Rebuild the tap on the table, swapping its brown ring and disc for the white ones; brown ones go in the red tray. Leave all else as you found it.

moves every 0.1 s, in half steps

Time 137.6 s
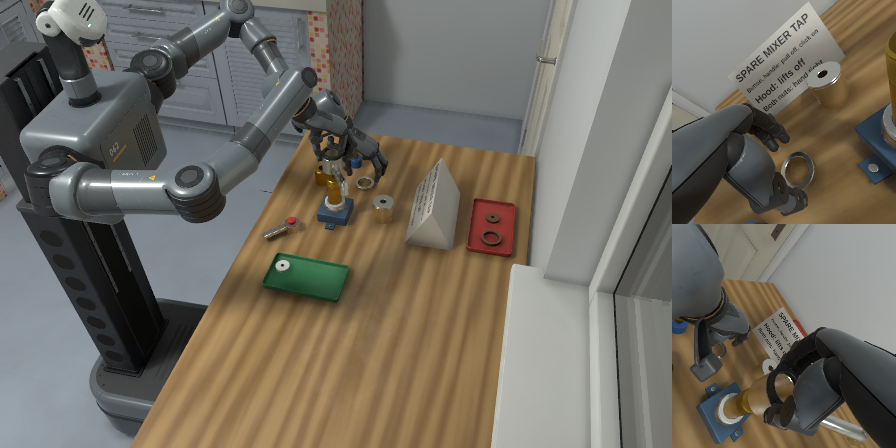C544 R495717539501600490599500513042t517515624i526574625m506574625r486543557e434675459 L515756569501600499404501529062t517493624i527414625m506414625r487460567e431669632

R498526501e501508502
R497512499e503502501 L500498500500500500500
hold
hold
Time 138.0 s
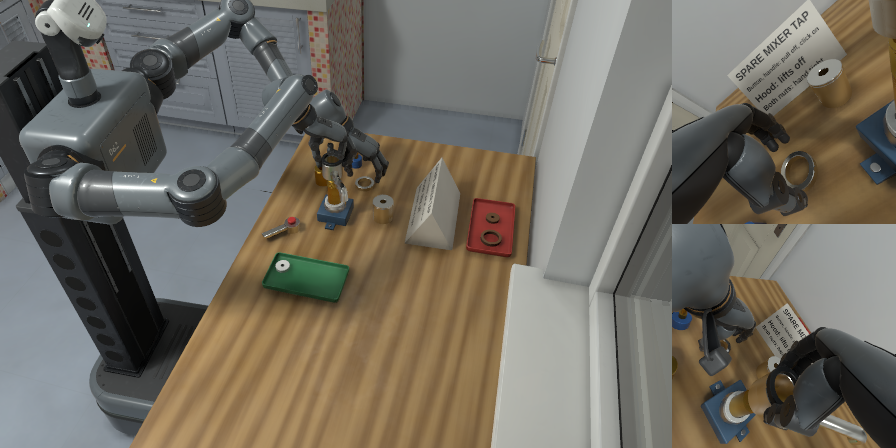C544 R495722539501600491599500513042t517515624i526574625m506574625r486543557e434676459 L515757569502600499404502528062t517493624i527414625m506414625r487460567e432668632

hold
hold
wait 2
R499496498 L500496500
hold
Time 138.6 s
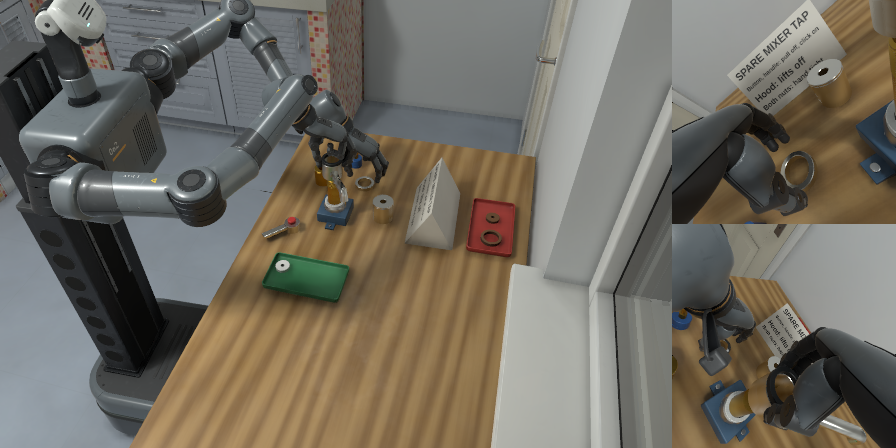C544 R495722539501600490599500513042t517515624i526574625m506574625r486543557e434676458 L515757569502600500404502528062t517493624i527414625m506414625r487460567e432668632

L499498498
R500498500
hold
R505500502501502506500
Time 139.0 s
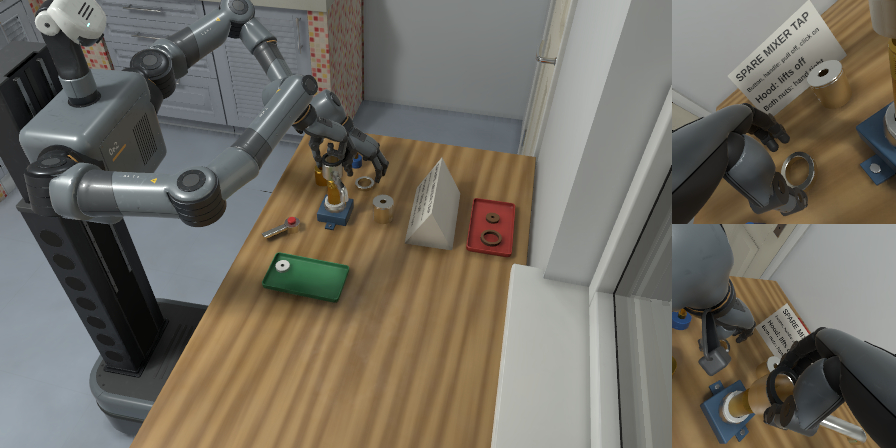C544 R495722539501600491599500513042t517515624i526574625m506574625r486543557e434676458 L515756569502600500404502528062t517493624i527414625m506414625r487460567e432668632

R516504501500502520500
R520508500501500522500
R511512499
R499510498
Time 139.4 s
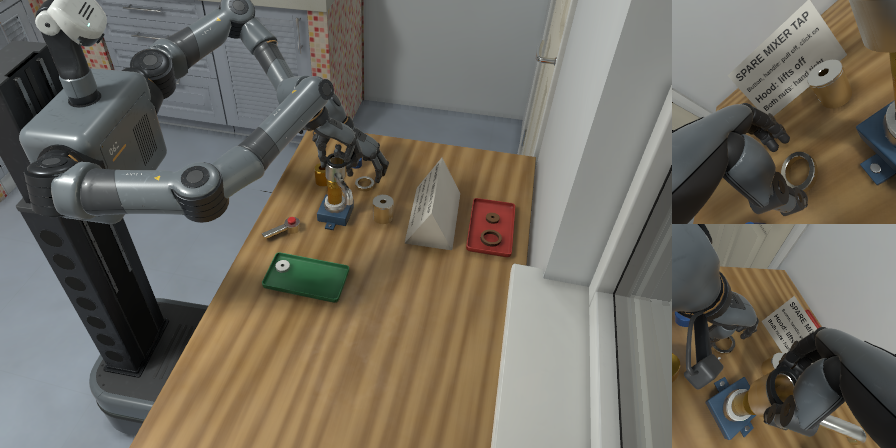C544 R498724539489599491599512512042t517515624i526574625m506574625r486543557e435677462 L515757569502600500404502528062t517493624i527414625m506414625r487460567e432668632

R488504499
R488502499
R493504499500500496500
R495508498501500493500
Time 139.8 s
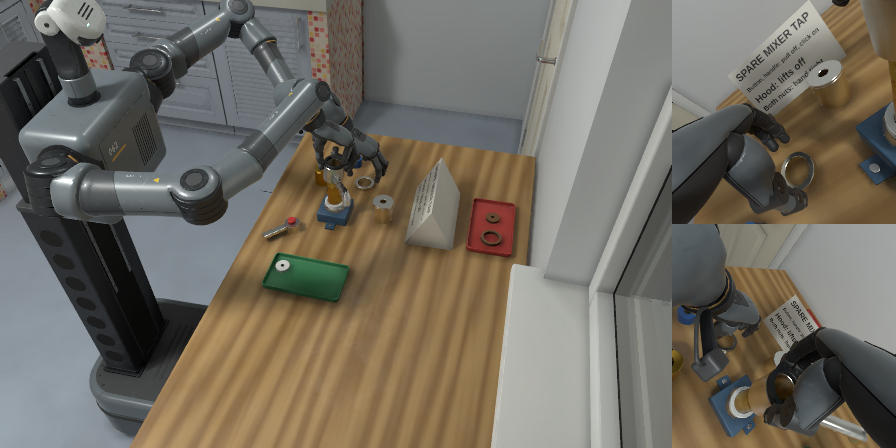C544 R496725539491599492599510512042t517515624i526574625m506574625r486543557e435678461 L515756569502600500404502528062t517493624i527414625m506414625r487460567e432668632

R495510498499500489500
R493512499501500488500
R492508502501500488500
R496516500500500491500
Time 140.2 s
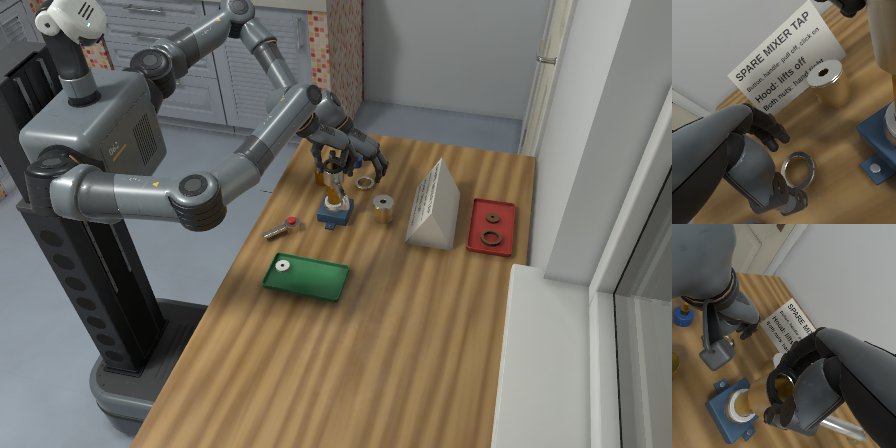C544 R495727539500600493599501512042t517515624i526574625m506574625r486543557e434679458 L515756569502600500404502528062t517493624i527414625m506414625r487460567e432668632

R497530499
R499540498
R500544500
R500544500
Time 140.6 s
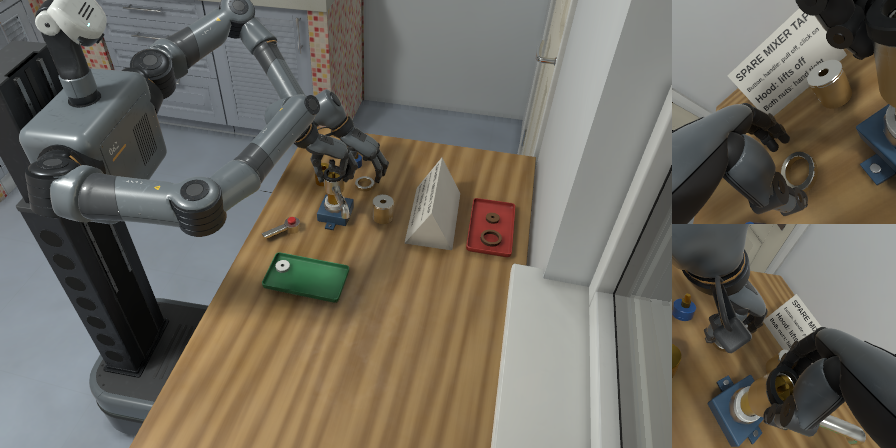C544 R495734539502600493599499513042t517515624i526574625m506574625r486543557e434682457 L515756569502600499404502528062t517493624i527414625m506414625r487460567e432668632

R499542498
R499536498502500499500
R499524498504500500500
R499510498505500502500e497520493
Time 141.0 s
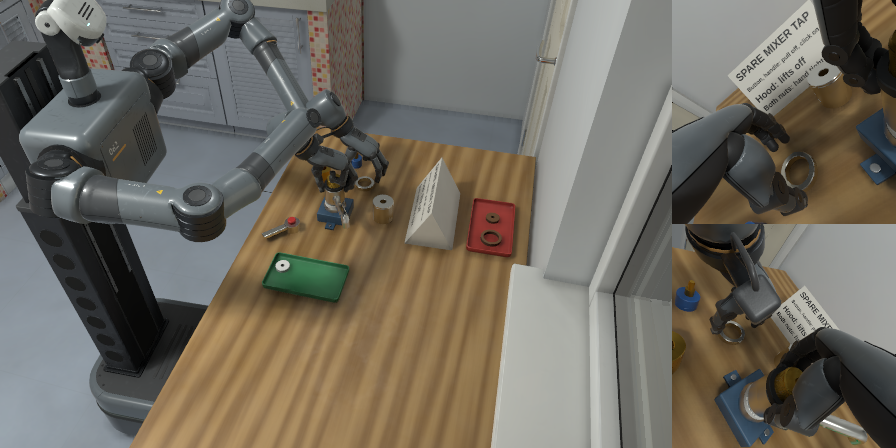C544 R495742539501600494599499513042t517515624i526574625m506574625r486543557e434686457 L515756569502600499404502528062t517493624i527414625m506414625r487460567e432668632

R499502498e498514496
Re500504500
hold
hold
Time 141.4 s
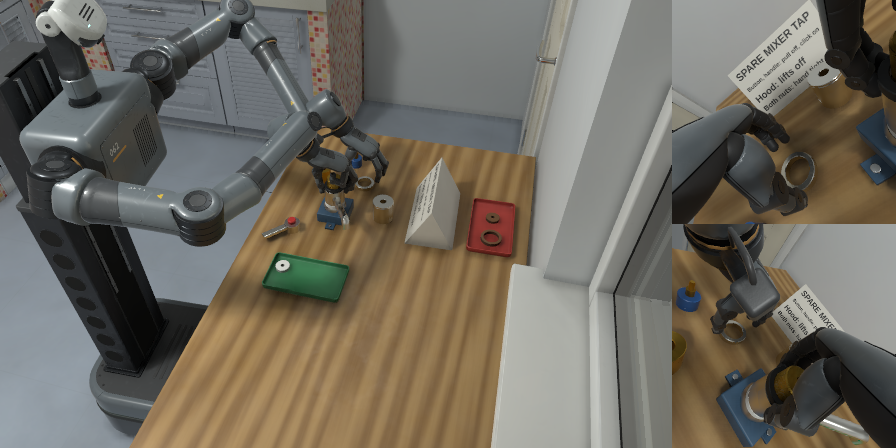C544 R495743539500600496599500512042t517515624i526574625m506574625r486543557e433688456 L515756569502600499404502528062t517493624i527414625m506414625r487460567e432669632

L499512498
L501524497
L501526497
L501522497
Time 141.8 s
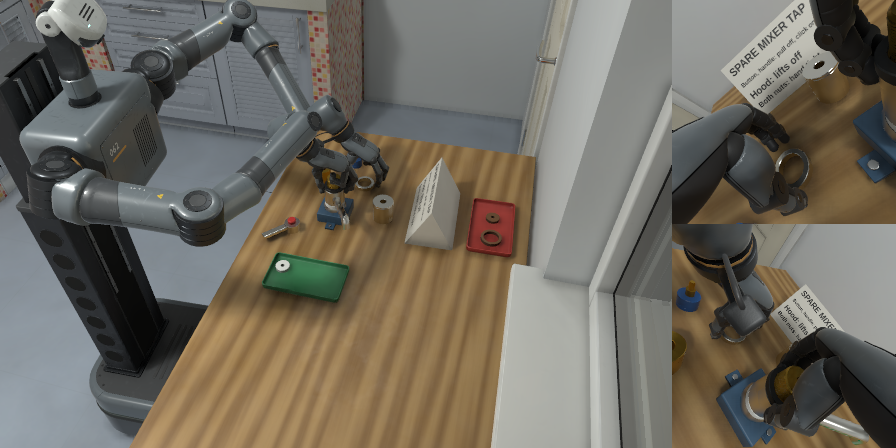C544 R495743539500600496599500512042t517515624i526574625m506574625r486543557e433688456 L516761569502600500404502528062t517493624i527414625m506414625r487460567e433671631

L500516500
L500512500
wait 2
Lt500499500
hold
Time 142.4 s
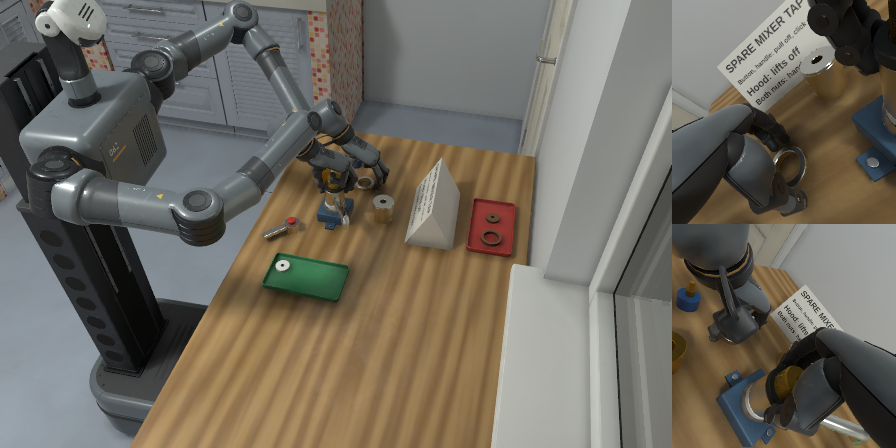C544 R495743539501600496599500512042t517515624i526574625m506574625r486543557e433688457 L516763569502600500404502528063t517493623i527414625m506414625r487460567e434672631

Rt505541488i499479495m500479492 Lt500497500i500502500m500503500
Rt502515498i500493499m500492498 Lt500494500i500504500m500505500
R499498498t500499500i500501500m500501500 L497504499m500505500
Rt500499500i500501500 Li500504500m500505500
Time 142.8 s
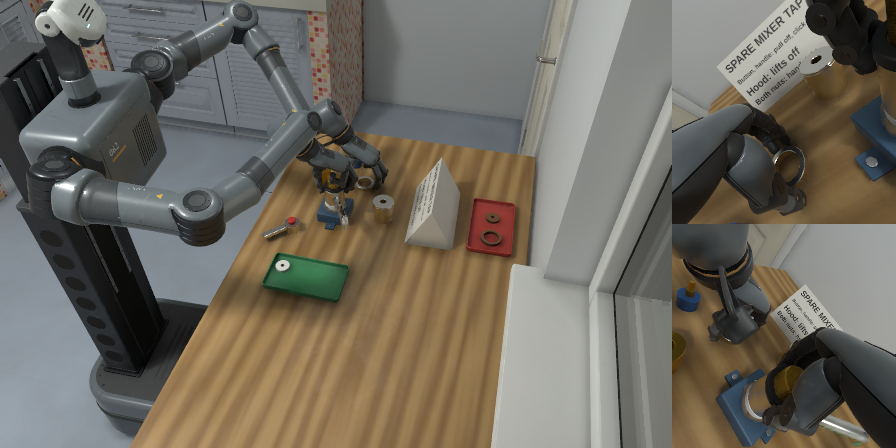C544 R495743539501600496599500512047t517513624i526576625m506576625r486543557e433687456 L516763569502600500404502528057t516492623i527417625m506419625r487460567e434672631

Rt499499500i500501500m500501500 L500502500t501495500i500504500m500505500
R500498500502500499500t500498500i500501500m500501500 Lt501495500i500505500m500505500
Rt500495499i500504500m500504500r500499501 Lt501495500i500505500m500505500
R500498500t500493499i501511499m500511499r500499505 Lt500494500i499506500m500505500
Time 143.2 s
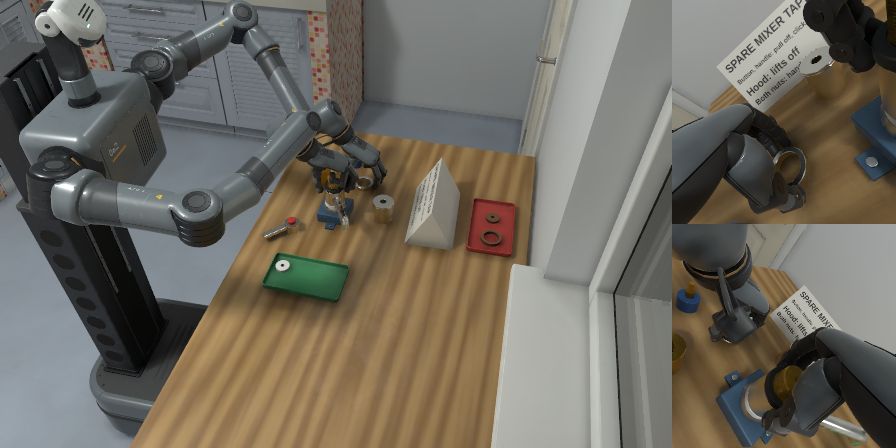C544 R495743539501600497599499512051t517510624i526578625m506578625r486543557e433687456 L516763569502600500404502528049t516490623i526422625m506424625r487460567e434672631

R500494500t500495499r500499505 Lt500499500i499506500m500501500
R500480500t500499501i500504500m500505500r500499505 Li500503499
R500462500t500502500i500499500m500499500r500499505 Lt501493500i500503499m500503499r500500499
R500438500t500502500r500499504 L500498500t501486499i500505499m500507498r500500497
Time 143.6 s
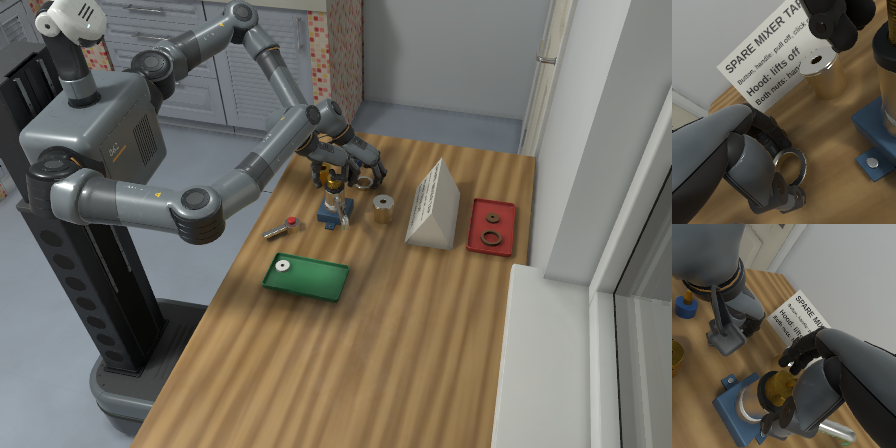C544 R495738539501600497599499512063t517507623i527586625m506586625r487541564e433685456 L516763569502600500404502528048t516490623i526426625m506426625r487460566e434672631

R500418500 L498496501t502481498i499507499m500508498
R507412490t500501500i500499500r500500501 L499492498t501482498r500500497
R515416475r500500501 L499488498t501482498i499509499m500509498r500500497
R531428453 L500482500r500500497
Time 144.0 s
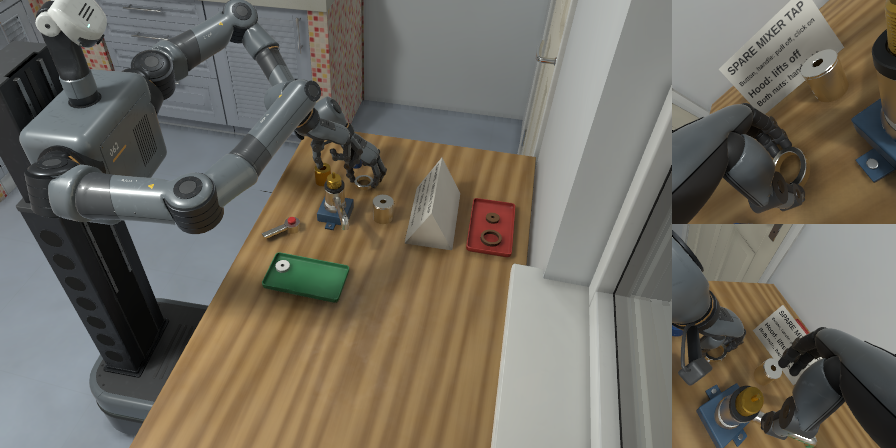C544 R498718536501600497599499513060t517508623i527585624m506585625r487540567e433677454 L516761569502600499404502528045t516488623i526426625m506426625r487460562e433672631

R549438431 L500476500500496500500r500500497
R559448418 L499466498500478500500
R559456413 L498454496500460500500r500499497
R559456413e491494476 L497434493501448502500
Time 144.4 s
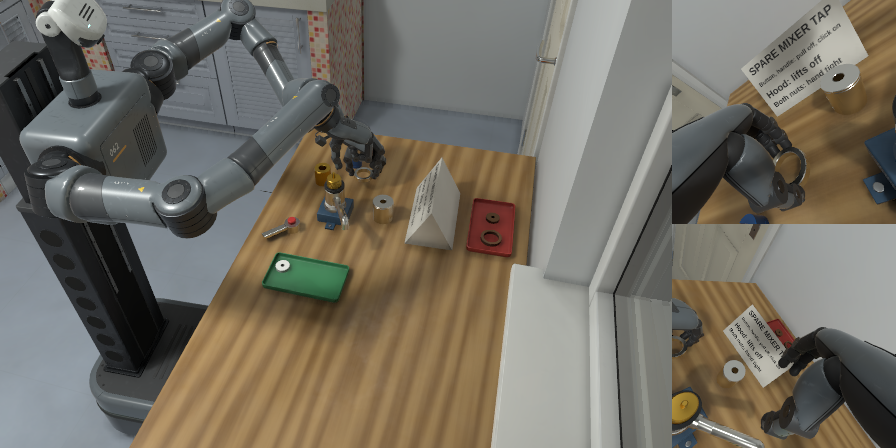C544 R510708518501600497599500512060t517508623i527585624m506585625r487540567e431673447 L516753568502600500400502508045t516488623i526426625m506426625r487459558e432670632

R559458413e495494485 L491420486501444502500e510468484
R561458412e495490489 L482410475501440502500r500499499
R558458416e498486496 L474410463501436502500
R550464428 L464418451501434502500
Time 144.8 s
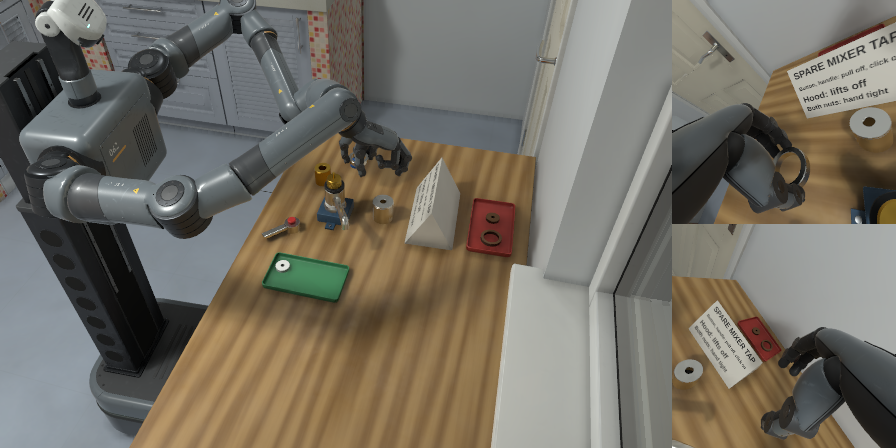C544 R523699500501600497599500512060t517508623i527585624m506585625r487540567e430671445 L511734562501600500407501463045t516488623i526426625m506426625r487458557e435663627

R541472441 L457428441501434502500
R531480457 L450444431501436502500
R521486470 L448456425501436502500
R510492484 L449474429501440502500
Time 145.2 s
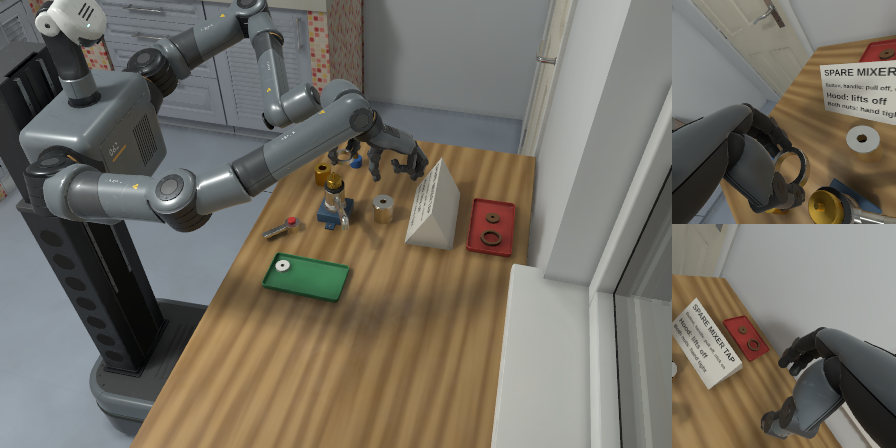C544 R529695492501600497599500513060t517508623i527585624m506585625r487540567e431668447 L503723550501600500431501428045t516488623i526426625m506426625r487458557e446660613

L456490439502444504500e537484414
L470512459501452502500e525480426
L485528478501464502500e516488449
L494530492499480503500e508492470
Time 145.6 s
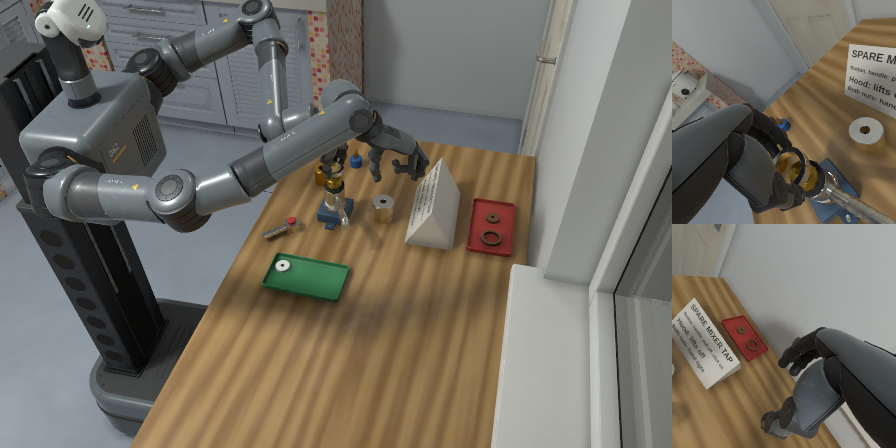C544 R529694491501600497599499512060t517508623i527585624m506585625r487540567e431668447 L496725540500600500460501408045t516488623i526426625m506426625r487458557e452657599

L499522498498492501500e502492486
Le500494496
L498502501
hold
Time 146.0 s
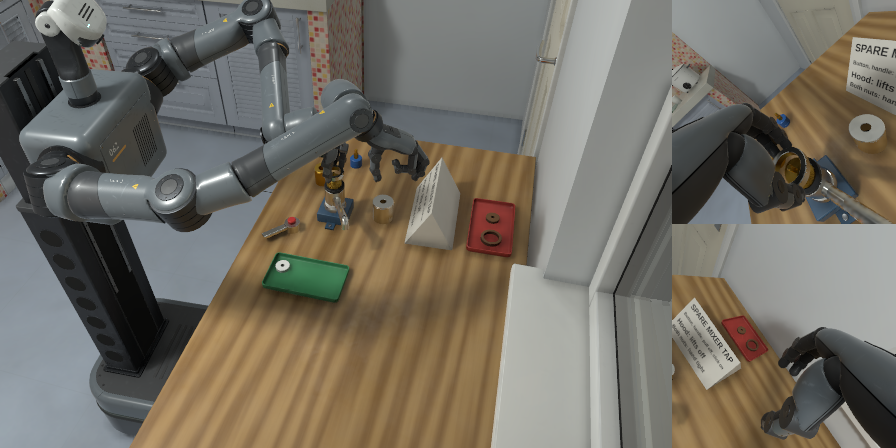C544 R529695491501600497599499512060t517508623i527585624m506585625r487540567e431668447 L496728540500600500464500407045t516488623i526426625m506426625r487458557e452656597

hold
L504504509489500505500
L506508517480500509500
L504510514484500508500
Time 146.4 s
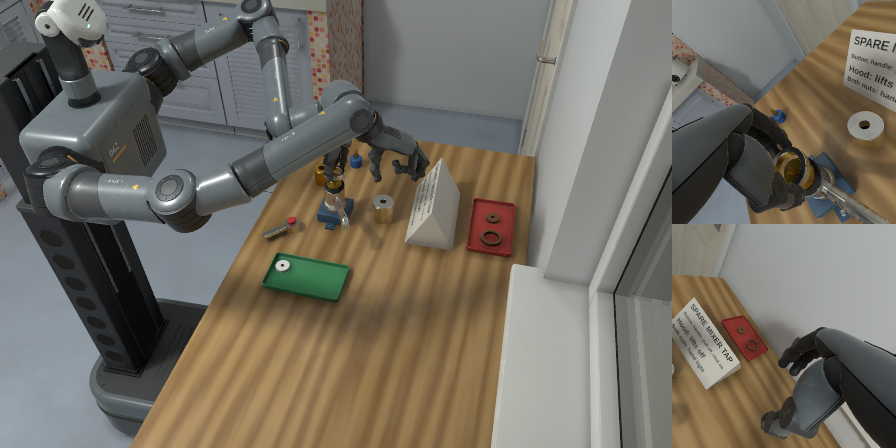C544 R530695491501600497599499512060t517508623i527585624m506585625r487540567e431668447 L497729542496600491464490407045t516488623i526426625m506426625r487458557e451656601

L500510504
L497508495
L495504489
L497504493502500499500
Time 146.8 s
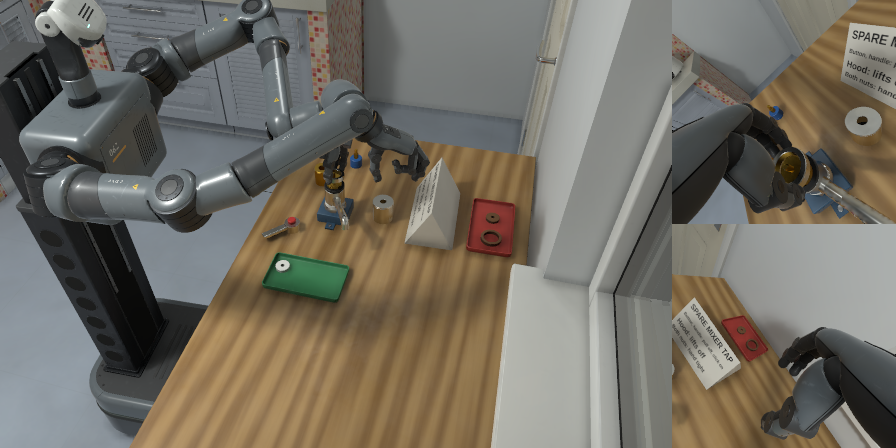C544 R530695491501600497599499512060t517508623i527585624m506585625r487540567e431668447 L496731541495599490464489407045t516488623i526426625m506426625r487458557e451657602

L498506496505500497500
L498510496509500496500
L498510496511500495500
L498508496511500495500
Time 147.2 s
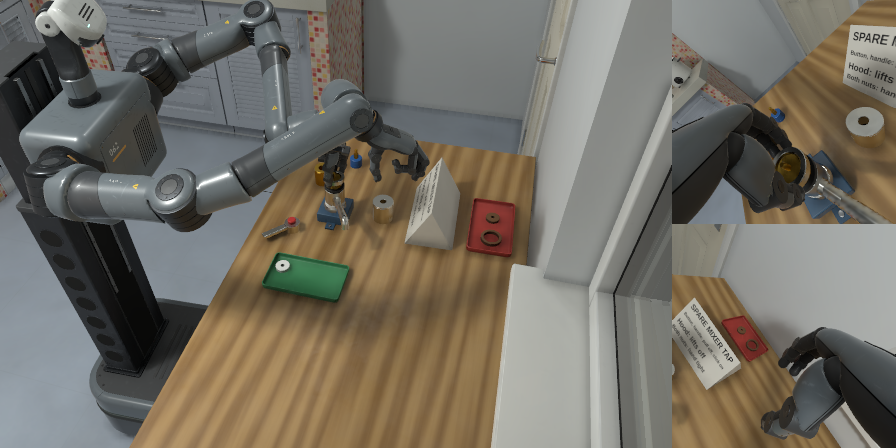C544 R530695491501600497599499512060t517508623i527585624m506585625r487540567e431668447 L496733541498600495464495407045t516488623i526426625m506426625r487458557e452658599

L499510498511500495500
L500510500
L498510501502504499500
L497506499500524500500
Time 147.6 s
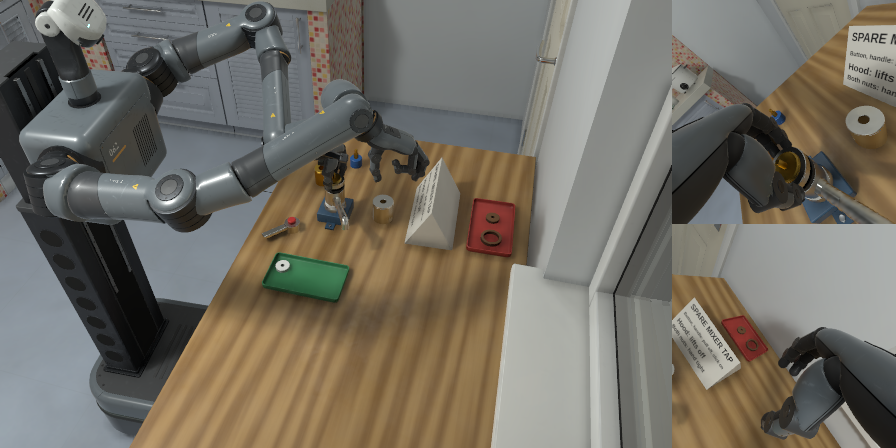C544 R530695491501600497599499512060t517508623i527585624m506585625r487540567e431668447 L496735541500600501460501408045t516487623i526426625m506426625r487458557e453659597

L499502498498548501500
L499502498498576501500e476488553
L497502499500598500500
L497502497500608500500
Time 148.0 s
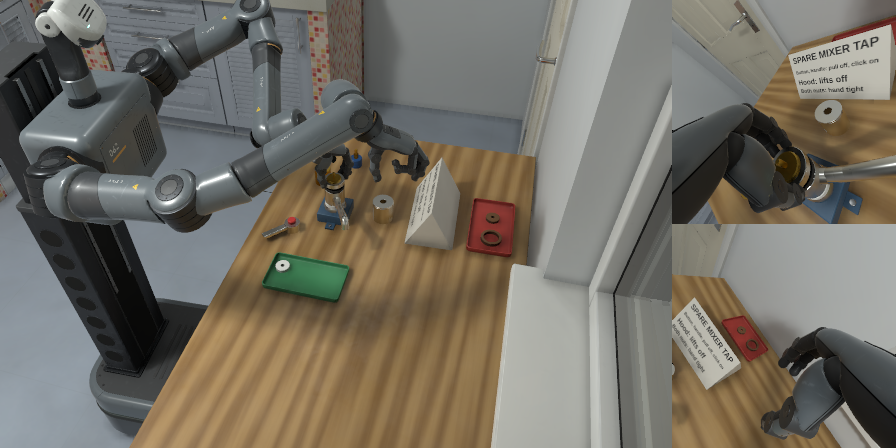C544 R530695491501600497599499512060t517508623i527585624m506585625r487540567e431668447 L496735540500600501415501447045t517487624i526425625m506426625r487458557e449657607

L497502497498612501500e446498589
L495502498498612501500
L496502500498608501500
L496500500498588501500
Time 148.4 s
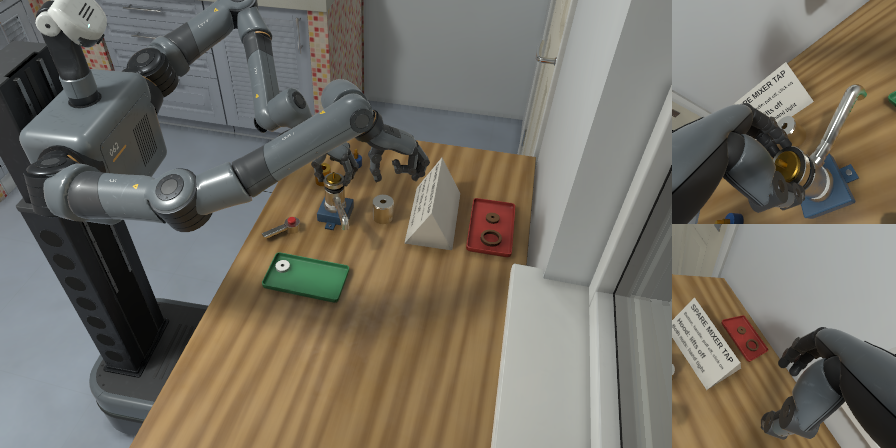C544 R530695491501600497599499512060t517508623i527585624m506585625r487540567e431668447 L496735540500600500403500524045t517487624i526425625m506426625r487458557e437658624

L496500502500564500500e471494527
L498496501500536500500
L498492501
hold
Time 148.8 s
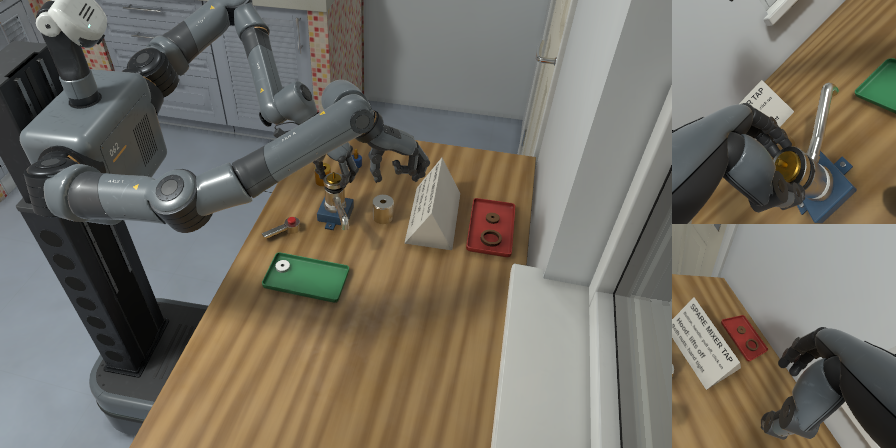C544 R530695491501600497599499512060t517508623i527585624m506585625r487540567e431668447 L496735540500600500411500545045t517487624i526425625m506425625r487458557e433657627

hold
hold
L534498511t500492499i500505499m500505498
L569504516t500501500i500501500m500501500
L581502498i500497500m500495501
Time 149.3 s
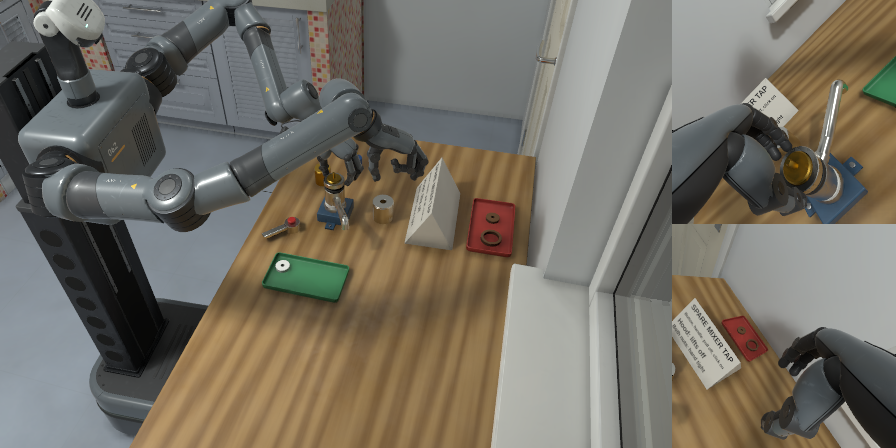C544 R529694491502600497599499513060t517508623i527585624m506585625r487540567e431668447 L501735543500600501411500545048t515494623i526428625m506429624r487458557e434657626

L567504464t502495500i501494500m500494501
L533502438t504496500i500495500m500495500e541498450
R498500490 L498498430t504500500i500495500m500495500
R493494494500500500500 L461496445t507507501i501491500m500491500r500501504
